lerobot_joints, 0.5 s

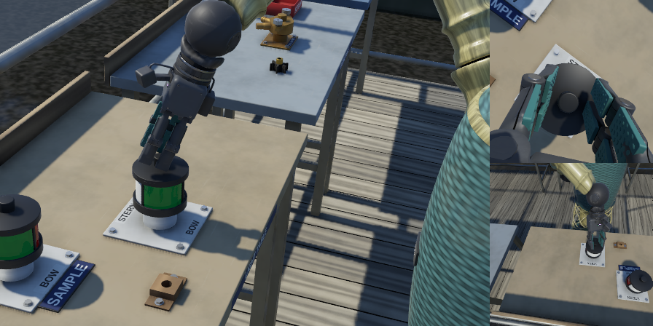R joints 148 23 45 121 114 45 55, 647 -13 149, 34 12 -93, 34 -94 0, 42. Torso joints 493. Camera 272 935 722, 20 -84 -50, -96 -27 8
{"j1.pos": 148.2, "j2.pos": 23.3, "j3.pos": 44.8, "j4.pos": 120.7, "j5.pos": 114.3, "j6.pos": 45.1, "j7.pos": 55.1, "grip.pos": 38, "t1.pos": 492.9}

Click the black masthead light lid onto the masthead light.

{"j1.pos": 153.3, "j2.pos": 26.9, "j3.pos": 47.4, "j4.pos": 122.2, "j5.pos": 119.6, "j6.pos": 50.3, "j7.pos": 52.1, "grip.pos": 73, "t1.pos": 491.3}
